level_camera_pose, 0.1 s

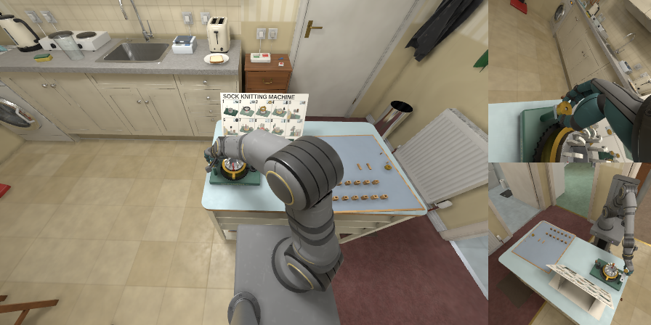R -133 576 411, 0 100 -1, -66 1 75, 20, tips 11 24 104, 21 57 105, 5 57 105. Base. Camera 699, 0 81 59, 100 0 0
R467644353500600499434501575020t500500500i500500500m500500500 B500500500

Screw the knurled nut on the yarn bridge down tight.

R467644353500600500462500593005t505523491i498488496m500490496
